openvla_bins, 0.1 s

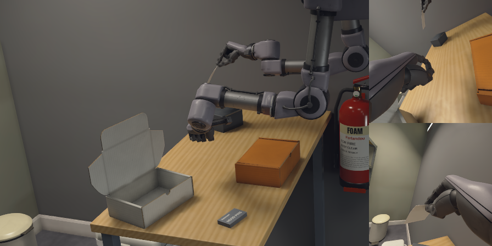R 140 -239 2162, -63 60 48, -43 -79 43, 0, tips 14 40 123, 21 49 125, 5 45 63, -12 43 56, -28 40 51. L 78 81 1807, 15 83 54, 15 51 -84, 0, tips 32 -78 94, 26 -110 121, 5 -40 64, -11 -38 59, -27 -36 54. Base. Camera 1665, -11 -94 -34

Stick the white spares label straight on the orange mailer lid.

125 128 123 126 118 124 0 128 128 128 128 128 128 128 128 128 128 128 128 128 128 128 128 128 128 128 128 128 0 128 128 128 128 128 128 128 128 128 128 128 128 128 128 128 128 128 128
